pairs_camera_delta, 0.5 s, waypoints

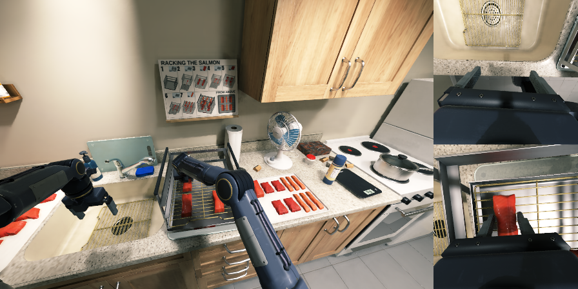R -174 206 841, -7 56 83, 99 -8 13, 50. L -463 269 565, 0 84 54, 99 -8 12, 110. Base. Head -8 32. Camera 887, 0 -85 -53

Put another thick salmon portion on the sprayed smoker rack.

R: position x=+2 y=-1 z=+0 grip=+18 | L: position x=+0 y=+0 z=+0 | base forward=+0 left=+0 turn_left=+0.0
